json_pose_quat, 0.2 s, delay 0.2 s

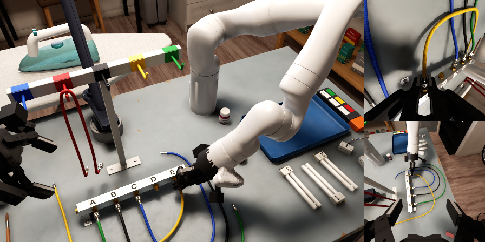R 338 -177 344, 20 63 -75, 95 -31 -1, 85. L 322 90 54, -32 -54 -78, -9 -80 59, 12. Camera 713 -136 779, -59 34 -73, 51 86 -1
{"right": {"position": [0.338, -0.177, 0.344], "rotation": [0.212, -0.756, -0.549, -0.286], "gripper": 0.085}, "left": {"position": [0.322, 0.090, 0.054], "rotation": [0.303, 0.938, -0.094, -0.140], "gripper": 0.012}}

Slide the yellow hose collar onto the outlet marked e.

{"right": {"rotation": [0.211, -0.756, -0.550, -0.285]}, "left": {"position": [0.325, 0.094, 0.051], "rotation": [0.441, 0.880, -0.110, -0.142], "gripper": 0.007}}
